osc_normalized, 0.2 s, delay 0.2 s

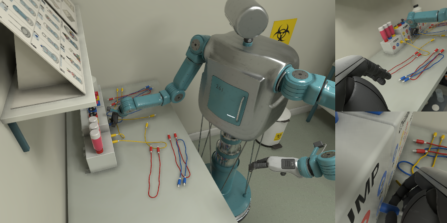R 493 -480 36, 50 -7 -86, -46 -86 -20, 0, tips 14 36 105, 18 58 108, 6 45 63. L 290 328 251, -18 -34 -92, -64 75 -15, 96, tips 15 12 123, 21 -106 124, 4 -106 125. Base. Camera 920 491 978, -51 -58 -64, -75 66 0

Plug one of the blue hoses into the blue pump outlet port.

[-0.024, 0.008, -0.009, 0.000, 0.000, 0.000, 1.00, 0.000, 0.000, 0.000, 0.000, 0.000, 0.000, 0.000, 0.000, 0.000, 0.000, 0.000, 0.000, 0.000, 0.000, 0.000, -1.00, 0.000, 0.000, 0.000, 0.000, 0.000, 0.000, 0.000, 0.000, 0.000, 0.000, 0.000, 0.000]
